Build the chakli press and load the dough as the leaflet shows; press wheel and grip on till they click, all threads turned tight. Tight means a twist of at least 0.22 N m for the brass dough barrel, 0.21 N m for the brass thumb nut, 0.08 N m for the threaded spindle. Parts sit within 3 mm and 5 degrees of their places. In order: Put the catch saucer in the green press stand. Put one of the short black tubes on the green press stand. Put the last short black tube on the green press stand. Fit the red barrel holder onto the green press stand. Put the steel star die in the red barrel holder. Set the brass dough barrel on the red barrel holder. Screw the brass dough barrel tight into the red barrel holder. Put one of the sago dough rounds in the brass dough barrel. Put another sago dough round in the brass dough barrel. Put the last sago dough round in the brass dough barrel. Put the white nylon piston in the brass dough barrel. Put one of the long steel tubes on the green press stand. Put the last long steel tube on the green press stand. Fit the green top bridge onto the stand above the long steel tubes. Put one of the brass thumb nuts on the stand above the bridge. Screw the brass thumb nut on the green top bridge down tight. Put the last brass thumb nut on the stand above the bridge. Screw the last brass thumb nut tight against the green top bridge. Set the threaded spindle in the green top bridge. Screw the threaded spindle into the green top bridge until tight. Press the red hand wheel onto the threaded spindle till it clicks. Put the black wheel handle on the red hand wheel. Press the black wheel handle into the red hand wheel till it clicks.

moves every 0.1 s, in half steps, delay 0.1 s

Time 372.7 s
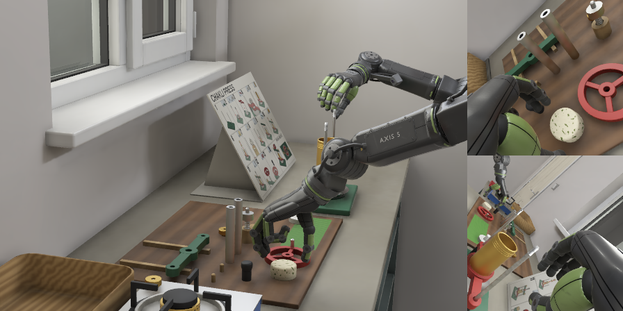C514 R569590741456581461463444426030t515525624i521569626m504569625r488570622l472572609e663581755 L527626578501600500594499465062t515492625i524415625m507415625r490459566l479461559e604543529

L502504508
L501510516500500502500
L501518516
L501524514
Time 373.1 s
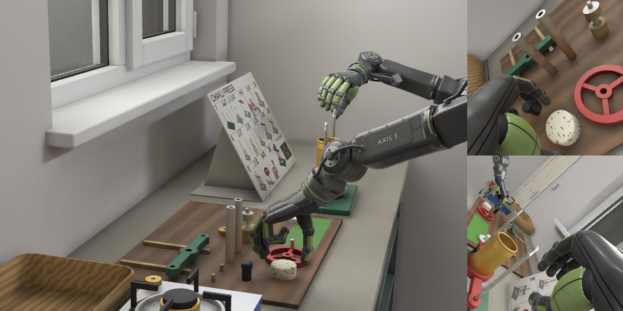C514 R569590741456581461463444426030t515525624i521569626m504569625r488570622l472572609e663581755 L527629580500600500594500465062t515492625i524415625m507415625r490459566l479461559e602544529

L502522508
L502516502
L504508499
hold
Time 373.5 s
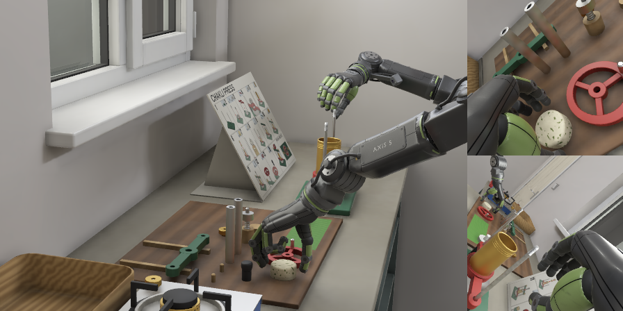C514 R568590741456581461463444426030t515525624i521569626m504569625r488570622l472572609e663581755 L527633581500600500594500466062t515492625i524415625m507415625r490459566l479461559e599545530

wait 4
L502496502
hold
L502498502
L502498502
hold
Lt500495500i500505500m500505500
hold
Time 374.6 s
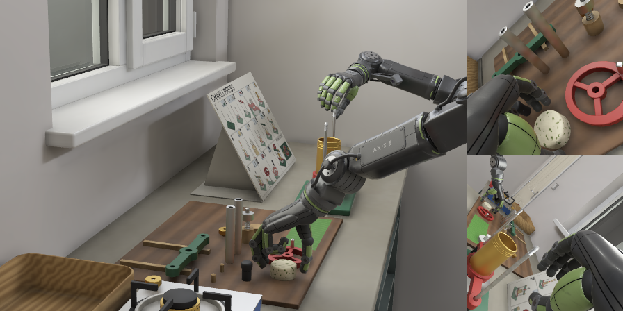C514 R569590741456581461463444426030t515525624i521569626m504569625r488570622l472572609e663581755 L527633581500600500594500466062t515492625i524415625m507415625r490459566l479461559e599545530

Li500505500m500505500
Lt500496500i500505500m500505500
Lt500496500i500505500m500505500
Lt500496500i500505500m500505500
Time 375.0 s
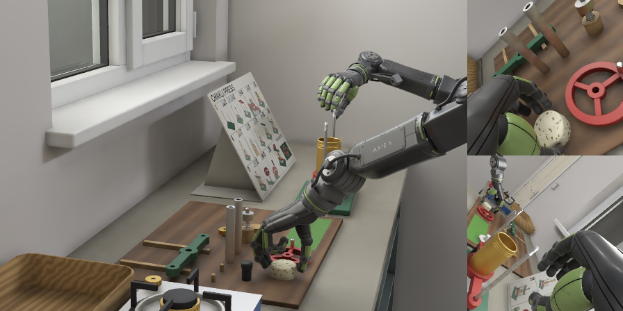C514 R569590741456581461463444426030t515525624i521569626m504569625r488570622l472572609e663581755 L527633581500600500594500465051t515487625i524421625m506421625r490459566l479461559e599545530

Lt500496500i500505500m500505500
Lt500501500i500505500m499500500
Li500506500m500499500
Lt500497500i499501500m500501500
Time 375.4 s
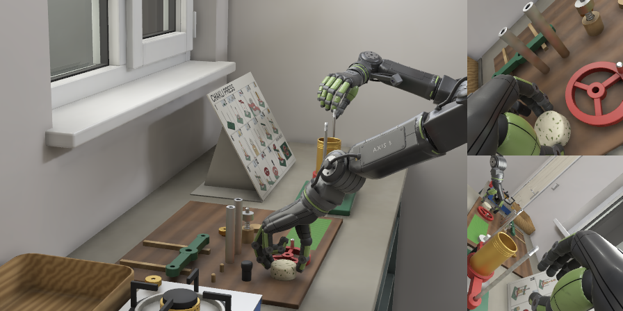C514 R569590741456581461463444426030t515525624i521569626m504569625r488570622l472572609e663581755 L527633581500600500594500465044t515485625i524427626m506425625r490459566l479461559e599545530

L502490500r500500499l500500499
L502478502r500500498
L507466513t500496499m500502499
L513458532498502500500l500500499e511504496
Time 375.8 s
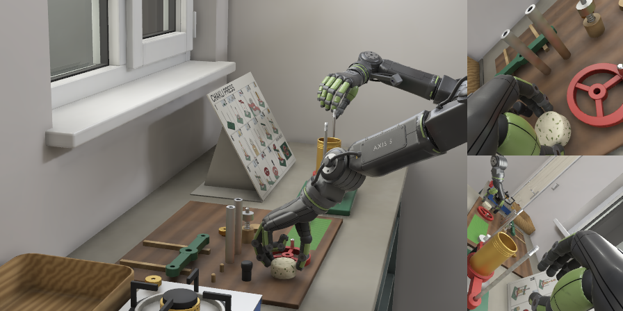C514 R568590741456581461463444426030t515525624i521569626m504569625r488570622l472572609e663581755 L526631581500600500594500465044t515485625i523427626m506425626r490459565l479461558e600544530

L519454555500504500500i500502499
L524450577500504500500
L529446592500506500500
L531442604500506500500
